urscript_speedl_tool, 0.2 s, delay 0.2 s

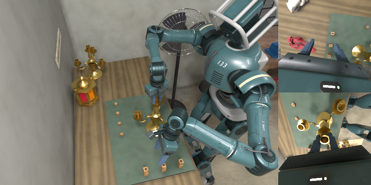R 63 821 743, 1 100 0, 86 -1 51, 27. L 57 807 435, -29 95 -14, -12 11 99, 66. Base. Camera 1081, -2 72 70, 100 3 0

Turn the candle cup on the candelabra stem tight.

speedl(in_tool([-0.005, 0.001, -0.010, 0.00, 0.00, 0.02]), a=5) # right
rq_move(217) # right
speedl(in_tool([0.000, 0.000, 0.000, 0.00, 0.00, 0.00]), a=5) # left
rq_move(102) # left
set_base([0.000, 0.000, 0.00])
